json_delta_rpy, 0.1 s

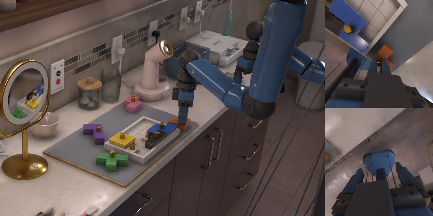R 387 -52 992, 0 0 -100, 0 -100 0, 94. L 422 215 912, 0 0 -100, 79 -61 0, 14. Base. Camera -807 1382 1783, 68 -59 -44, -61 -78 10

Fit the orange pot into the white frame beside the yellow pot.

{"left": {"position": {"x": 0.1, "y": 0.0, "z": 8.3}, "grip": 0.00}}
